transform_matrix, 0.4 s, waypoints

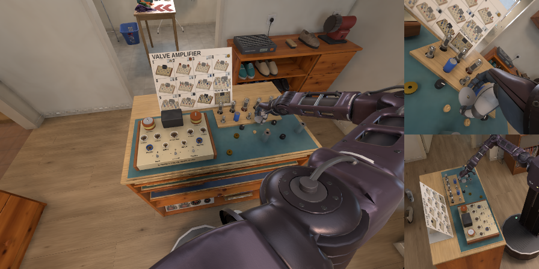R 363 -546 93, 0 0 -100, 89 -45 0, 38, tips 13 13 104, 20 65 105, 5 64 105, -8 35 49, -18 35 44. Base. Head -35 53. Camera 111 -46 614, 50 -34 -79, -57 -82 0
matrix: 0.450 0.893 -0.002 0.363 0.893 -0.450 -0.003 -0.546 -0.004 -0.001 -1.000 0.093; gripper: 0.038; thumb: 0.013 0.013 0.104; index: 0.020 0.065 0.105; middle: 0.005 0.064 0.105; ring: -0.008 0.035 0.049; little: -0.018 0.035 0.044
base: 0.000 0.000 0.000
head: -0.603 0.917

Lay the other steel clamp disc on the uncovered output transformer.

matrix: -0.042 0.999 -0.001 0.453 0.999 0.042 0.001 -0.436 0.001 -0.001 -1.000 0.120; gripper: 0.024; thumb: 0.013 0.021 0.104; index: 0.020 0.062 0.105; middle: 0.005 0.060 0.104; ring: -0.008 0.034 0.049
